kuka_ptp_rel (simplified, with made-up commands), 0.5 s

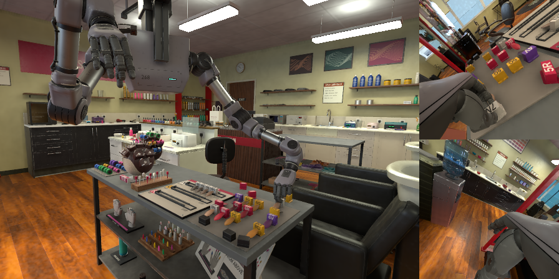R joints 39 21 114 -151 109 -166, 541 -209 504, 6 12 -99, 100 3 7, 96, tips 15 -12 123, 26 105 124, 5 106 125, -16 106 122, -40 102 103. L joints 12 33 55 73 -75 -99, 389 461 39, 0 0 -100, -36 93 0, 12, tips 15 -32 124, 22 -60 125, 5 -59 125, -11 -40 65, -27 -37 59. Torso joints 603. Base. Camera 1115 -271 431, -88 45 -13, 45 89 1

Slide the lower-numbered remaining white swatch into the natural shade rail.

R: PTP_REL {A1 0.04, A2 0.01, A3 -0.05, A4 0.00, A5 -0.02, A6 -0.03}
L: PTP_REL {A1 -23.09, A2 8.16, A3 32.62, A4 10.55, A5 8.57, A6 13.82}
L: GRIP(0.0)
L: SET_thumb({thumb_x 0.1, thumb_y -5.1, thumb_z -1.6})
L: SET_index({index_x 0.0, index_y 3.0, index_z -0.9})
L: SET_middle({middle_x 0.0, middle_y 3.1, middle_z -1.2})
L: SET_ring({ring_x -0.1, ring_y -0.1, ring_z -4.0})
L: SET_little({little_x -0.1, little_y 0.0, little_z -2.9})
